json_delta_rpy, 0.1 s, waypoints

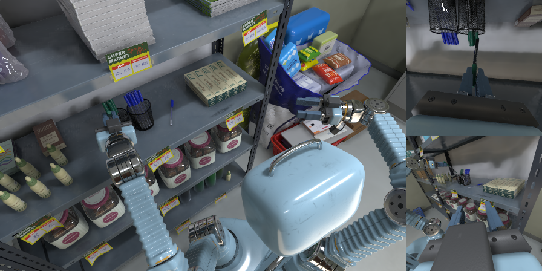R 438 -65 1013, 3 100 -8, 100 -3 3, 50. L 223 512 1101, 79 59 -17, -57 81 16, 13. Camera -208 144 1620, 61 13 -78, 17 -98 -3

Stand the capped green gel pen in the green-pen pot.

{"right": {"position": {"x": 0.6, "y": 0.3, "z": 0.1}, "rotation": {"roll": -0.2, "pitch": -0.2, "yaw": 0.1}}, "left": {"position": {"x": 15.9, "y": 18.1, "z": -5.7}, "rotation": {"roll": 0.5, "pitch": -0.2, "yaw": 0.4}, "grip": 0.00}}
